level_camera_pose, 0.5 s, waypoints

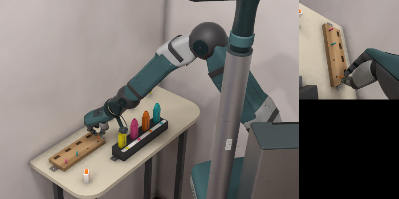R -144 1028 1308, 3 94 35, -100 0 10, 0, tips 15 37 124, 17 54 125, 6 43 69. Base. Camera 1083, 2 56 83, 100 -3 0
R464757577503594535400500510000t500500500i500500500m500500500 B500500500

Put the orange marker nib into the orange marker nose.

R491737586508594534404498527000t500502499i501497499
